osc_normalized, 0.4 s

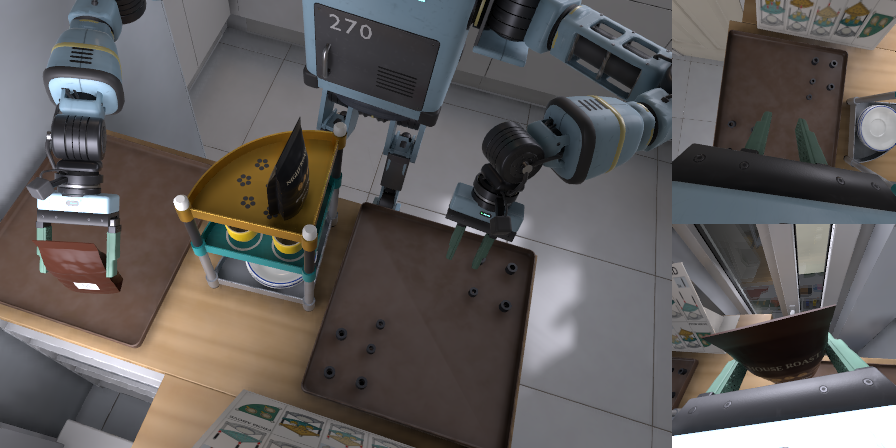R 726 -279 1113, 77 26 -59, 32 -95 1, 95. L 460 304 1113, 42 0 -91, -1 -100 -1, 34. Base. Camera 912 201 1931, -46 -13 -88, -37 93 5

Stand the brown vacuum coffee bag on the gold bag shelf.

[-0.112, 0.218, 0.575, -0.005, 0.001, 0.327, -0.68, 0.000, 0.000, 0.000, 0.000, 0.000, 0.000, 0.37, 0.000, 0.000, 0.000]
